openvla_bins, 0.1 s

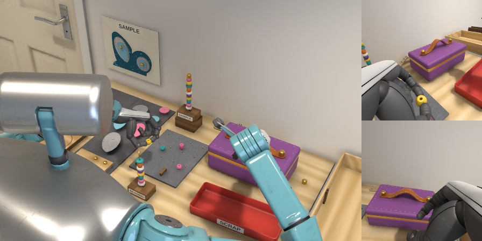R 161 85 1206, -31 45 84, 78 -39 49, 13, tips 15 27 124, 16 67 126, 6 44 74. L -91 73 1351, 38 91 15, -76 40 -51, 5, tips 18 -32 107, 18 -60 108, 7 -44 67. Base. Camera 1026, 0 -79 -61

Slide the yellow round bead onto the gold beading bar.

128 128 128 128 128 128 35 128 128 128 128 128 128 128 128 128 120 128 119 128 133 131 3 128 128 128 128 128 128 128 128 128 128 128 128
